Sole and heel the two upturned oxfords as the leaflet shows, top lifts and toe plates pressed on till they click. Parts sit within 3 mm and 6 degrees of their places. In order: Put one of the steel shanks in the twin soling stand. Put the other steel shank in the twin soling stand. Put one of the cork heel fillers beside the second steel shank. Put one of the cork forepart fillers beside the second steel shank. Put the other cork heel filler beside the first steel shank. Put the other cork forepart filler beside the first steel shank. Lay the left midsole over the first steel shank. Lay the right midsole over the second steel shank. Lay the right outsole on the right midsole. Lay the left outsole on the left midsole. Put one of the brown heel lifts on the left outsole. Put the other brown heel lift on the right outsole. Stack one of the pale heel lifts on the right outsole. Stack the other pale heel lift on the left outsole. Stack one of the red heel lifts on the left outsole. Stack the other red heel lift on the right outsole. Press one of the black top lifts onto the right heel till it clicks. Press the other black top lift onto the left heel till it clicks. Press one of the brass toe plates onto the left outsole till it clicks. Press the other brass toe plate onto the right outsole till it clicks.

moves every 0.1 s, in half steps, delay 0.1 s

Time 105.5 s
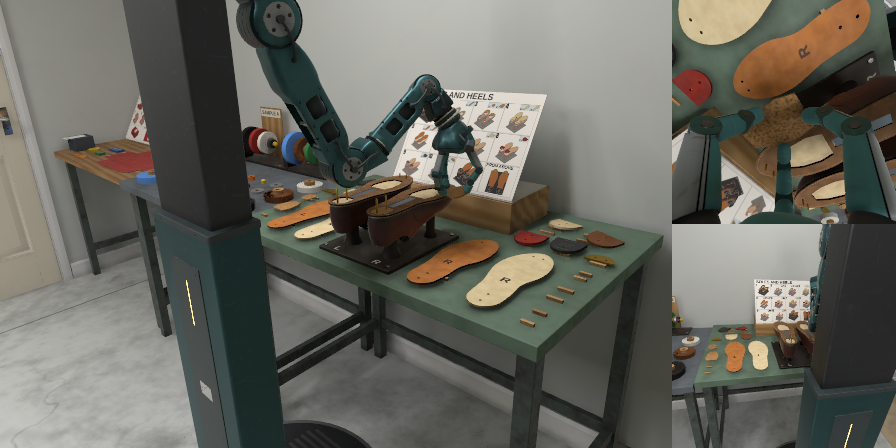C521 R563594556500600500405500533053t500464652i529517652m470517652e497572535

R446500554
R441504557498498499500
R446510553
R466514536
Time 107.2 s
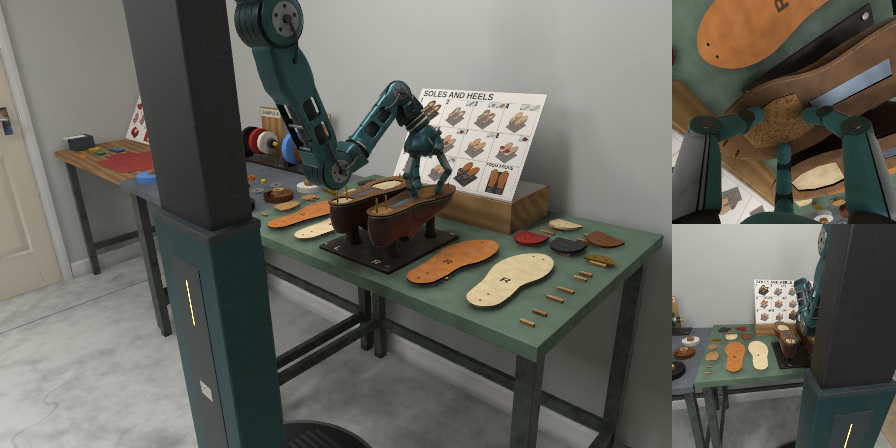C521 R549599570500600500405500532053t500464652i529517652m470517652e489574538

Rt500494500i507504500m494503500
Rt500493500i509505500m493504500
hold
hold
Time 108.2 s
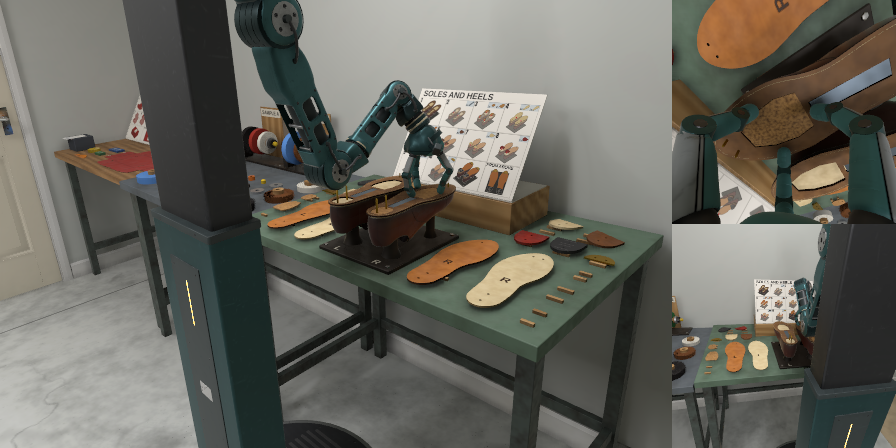C521 R549598570500600500405500532068t500458652i537521652m464521652e490574538

R487470536496494499500t500504500m504498500
R472472563494490500500t500504500i496498500m504498500
R459482586492486500500
R450494595490484499500t500504499i494497499m506497498
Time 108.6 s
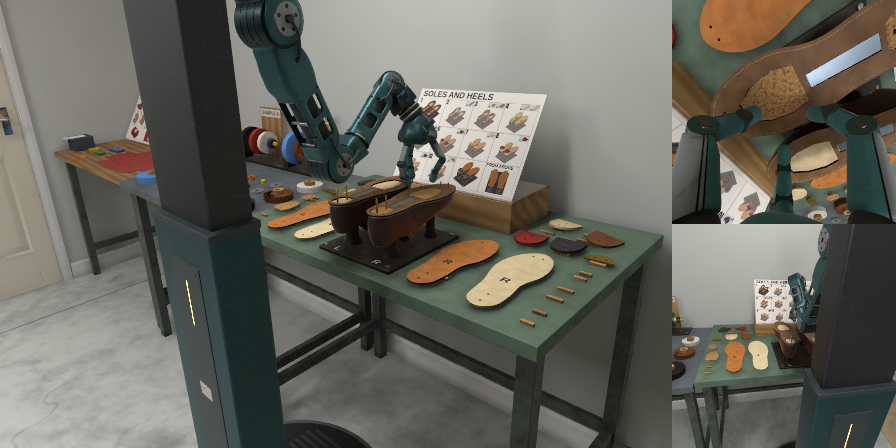C521 R544592582501600497403501525057t500463652i533519652m468518652e491571547

R443500598490484499500t500516495i480489493m520488492
R438500592492484500500t500502500i497498500m504498500
R431500588492484500500t500497502i504502502m495503502
R428500585492484500500
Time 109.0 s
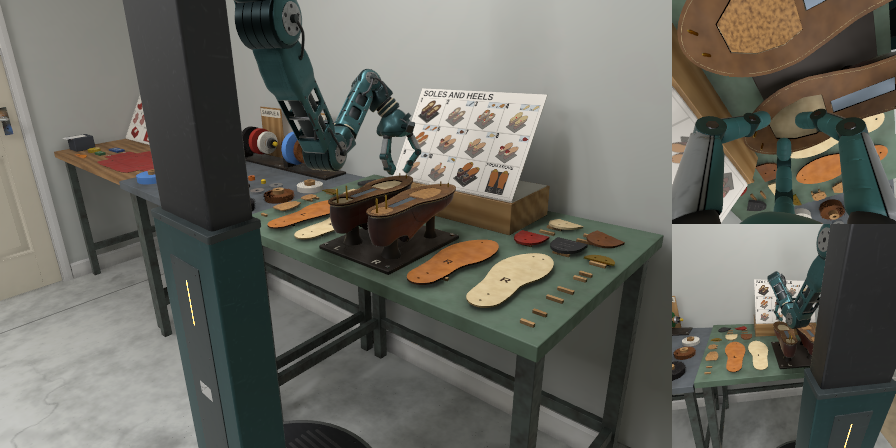C521 R531592602502599489401504513042t500469651i525514651m476514651e486567558

R423502579492484500500
R418508575492484500500
R416516570492484498500
R415524566494486498500
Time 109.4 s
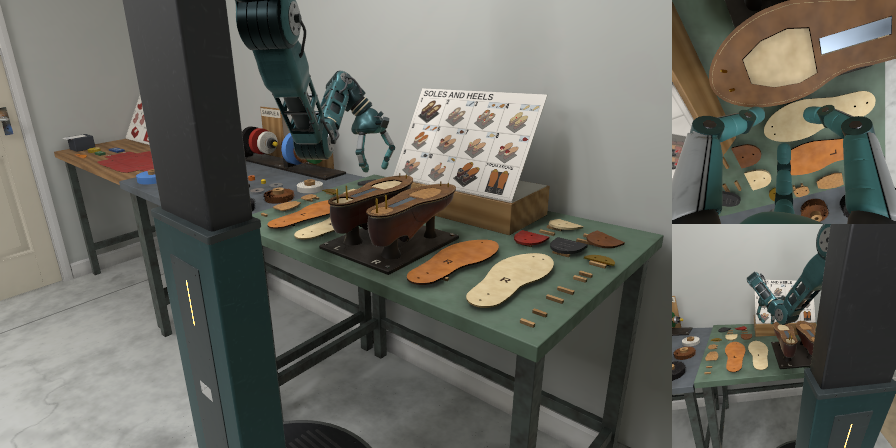C521 R514594618505598483400505501054t500465653i530518652m470518652e479562568

R413534557494486500500
R413540553494486500500
R412546548494486500500
R414550543494488500500
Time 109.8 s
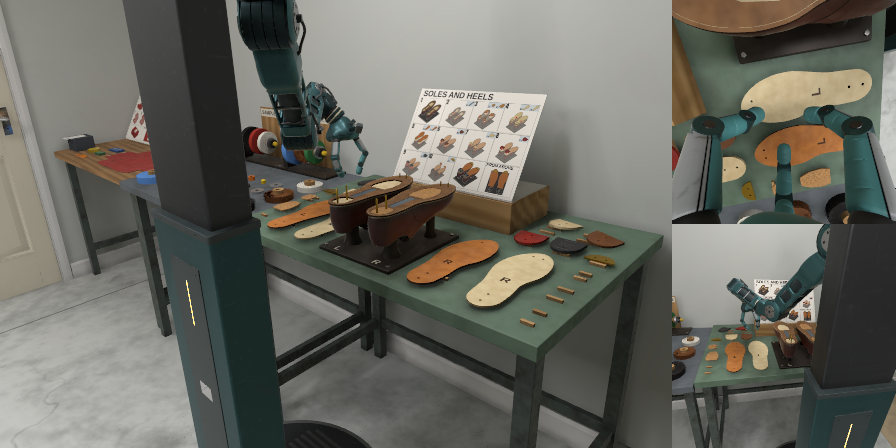C521 R496602629508597478401506491054t500465653i531518652m469518652e470557575

R418552535494488500500
R427548528496490501500
R449536518498494499500
R470522510500496500500
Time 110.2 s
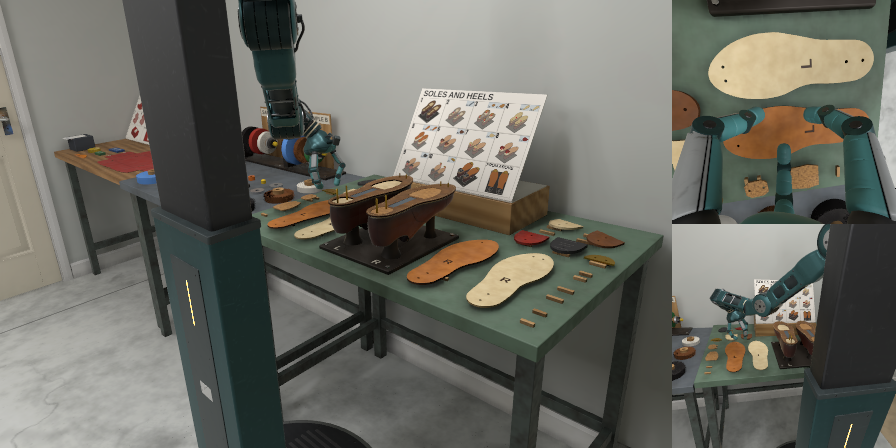C521 R481612636510596475402506484054t500465653i531518652m469518652e462551582

R486510504
hold
hold
hold
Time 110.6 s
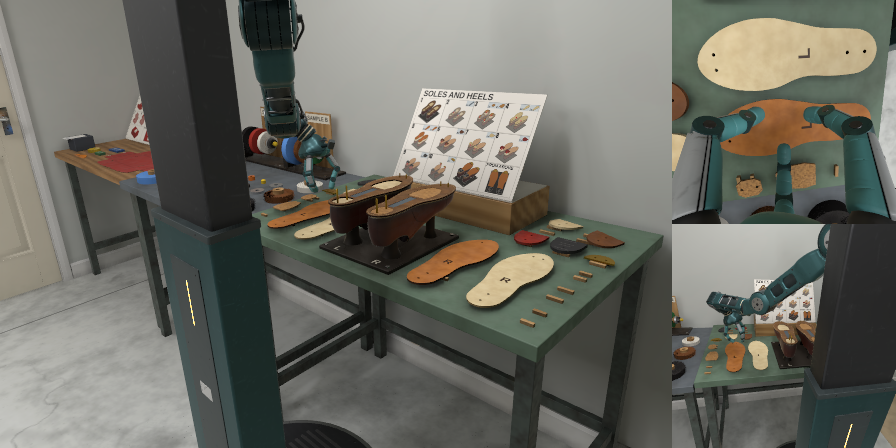C521 R479613636510596475402506483054t500465653i531518652m469518652e461550582

hold
R500510500e501508502
R502526501e499524502
R502536501e499536502
R500532500e500536500
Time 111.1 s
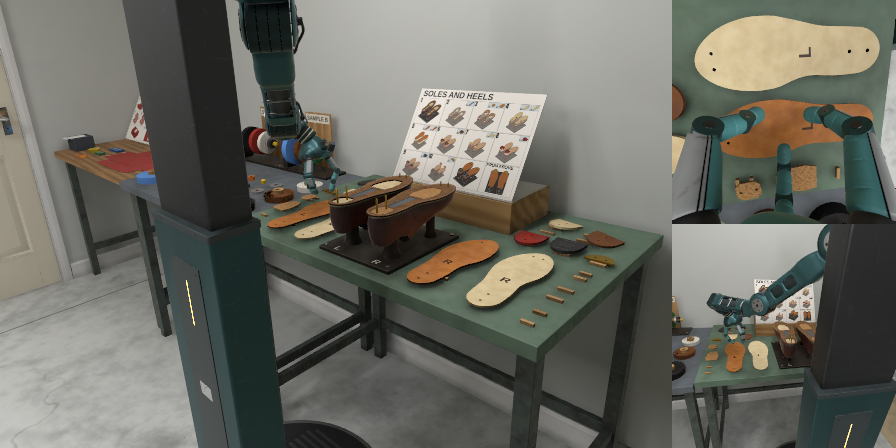C521 R479617636510596475402506483054t500465653i531518652m469518652e461554582

R500520500e500522500
Re499508502
hold
hold
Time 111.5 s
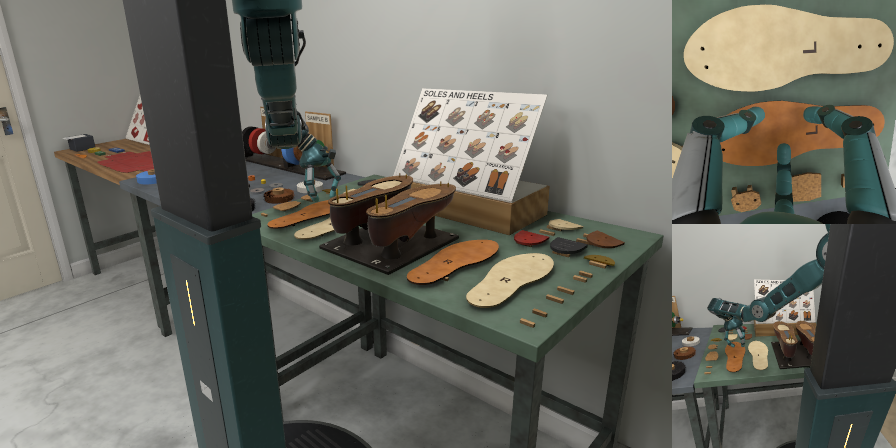C521 R479621636510596475402506483054t500465653i531518652m469518652e461557582

hold
B501500501
B509500508
B521500521
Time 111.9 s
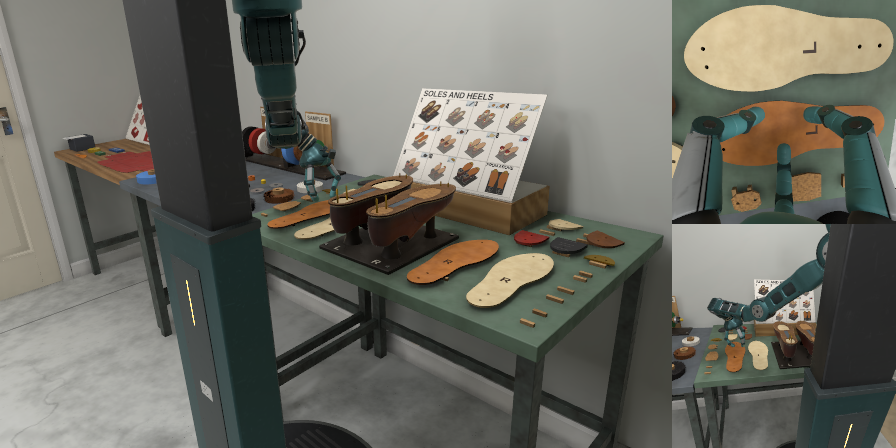C521 R479620637510596475402506482054t500465653i531518652m469518652e462557583

R501502502 B536501537
B548502550
R502504507 B557503558
B562503561
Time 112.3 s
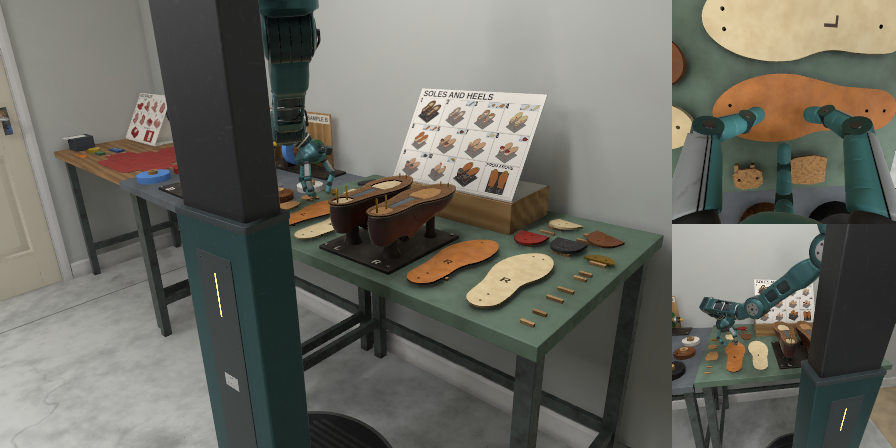C521 R475620650513596477404506471054t500465653i531518652m469518652e463557592

B562504561
B559503559
B553503552
B543502542
